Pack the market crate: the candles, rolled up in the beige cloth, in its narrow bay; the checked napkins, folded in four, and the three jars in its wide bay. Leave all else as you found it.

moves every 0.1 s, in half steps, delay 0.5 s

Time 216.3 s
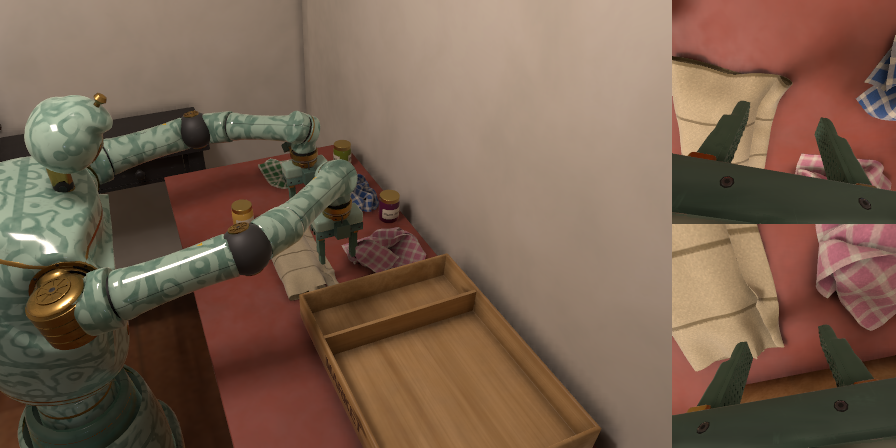C537 R498711498500600500593500536077e459656437 L479709548504600492593499536078e409664568

R464488510 L458474527474502492500
R458496520 L466492522473500490500
R453500527 L472502519473500490500
R453498527 L472500519473500490500
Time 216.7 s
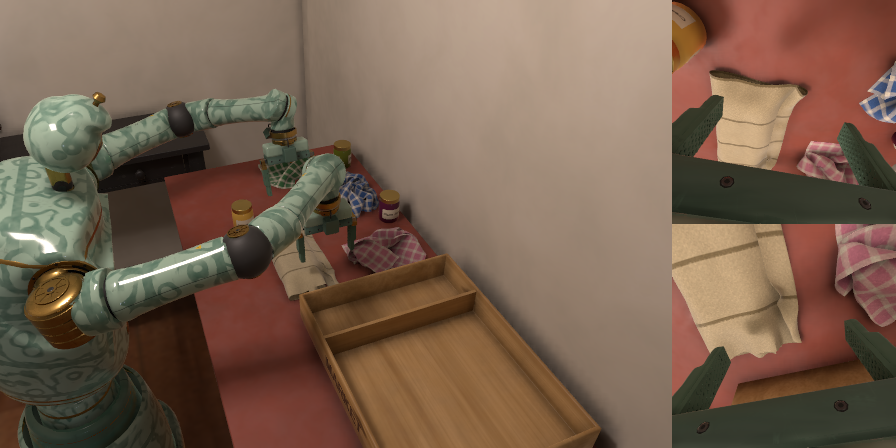C537 R492707497500600500593500536110e460653432 L467700556512595472593499536110e392665586

R452498526 L473500518473500490500
R452498526 L473500518473500490500
R453500527 L474500520473500490500
R455500526 L474502520473500490500
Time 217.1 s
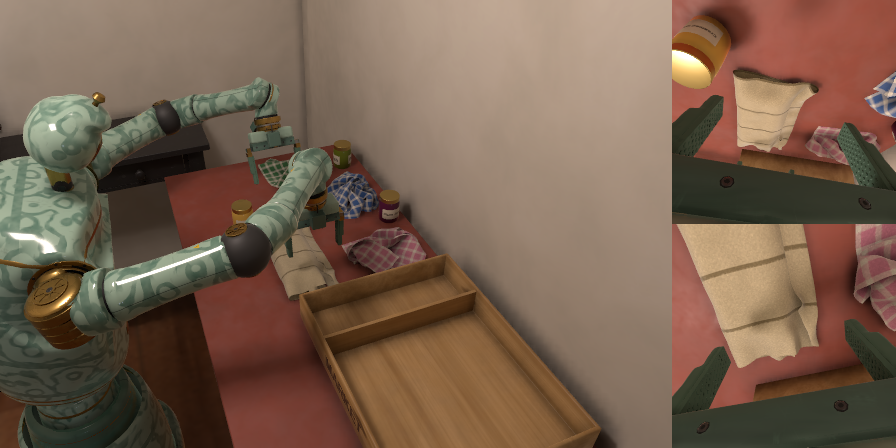C537 R483706501500600500593500536110e460652432 L460697561518587455593499536110e381669594

R465500523 L482516513476500491500
R478500518 L491530505479500492500
R486502515 L496536500480500493500
R489504513 L496534500480500493500
